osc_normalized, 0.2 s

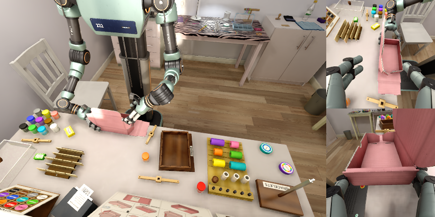R 360 -95 25, 0 90 -44, 100 0 0, 115, tips 0 -66 147, 12 66 147, -12 66 147. L 427 127 214, -3 -73 -69, -100 0 4, 84, tips 0 56 146, 12 -45 147, -12 -45 147. Base. Camera 905 373 817, -66 -10 -74, -16 99 1

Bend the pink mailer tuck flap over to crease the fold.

[0.003, 0.000, 0.002, 0.000, 0.000, 0.000, -0.59, 0.000, 0.000, 0.000, 0.000, 0.000, 0.000, 0.000, 0.000, 0.000, 0.000, 0.000, 0.000, 0.000, 0.000, 0.000, -0.03, 0.000, -0.034, 0.000, 0.000, 0.046, 0.000, 0.000, 0.046, 0.000, 0.000, 0.000, 0.000]
